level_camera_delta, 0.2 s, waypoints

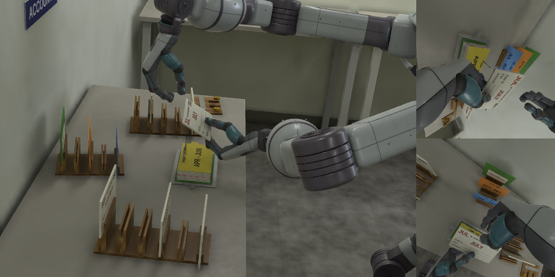R -39 666 1714, 53 85 -3, -85 53 4, 15, tips 21 40 153, 33 75 154, 8 76 154. L 63 768 1728, -72 -33 61, 43 -90 2, 0, tips 22 -47 152, 31 -65 155, 7 -67 154. Base. Camera 907, 4 42 91, 100 -8 0

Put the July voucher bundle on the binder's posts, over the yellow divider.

R488497490501500519501t500500500i500500500m500500500 L503511498498501480500t504466484i498524488m500512494 B500500500
